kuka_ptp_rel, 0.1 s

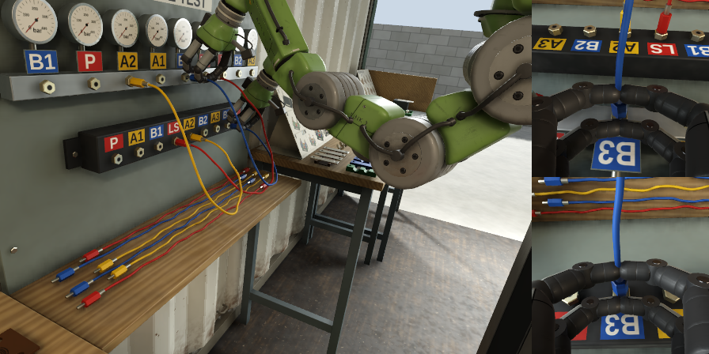R joints -3 15 50 67 133 128 47, 663 -172 212, 50 0 -86, 0 100 0, 0, tips 18 -6 130, 18 6 130, -18 5 131, -18 -5 131. L joints -21 42 50 47 118 140 52, 679 3 353, 50 -5 -86, 2 100 -5, 0, tips 18 5 129, 18 -7 129, -18 -5 131, -18 5 131. Torso joints 662. Base. Camera 176 708 452, 37 -86 -36, -90 -43 10

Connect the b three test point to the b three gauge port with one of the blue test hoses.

R: PTP_REL {A1 -0.01, A2 -0.17, A3 0.17, A4 0.13, A5 -0.10, A6 0.15, A7 -0.10}
L: PTP_REL {A1 -0.28, A2 -1.42, A3 1.65, A4 0.42, A5 -1.11, A6 1.24, A7 -0.83}
SET_base({forward 0.4, left 0.0, turn_left 0.00})
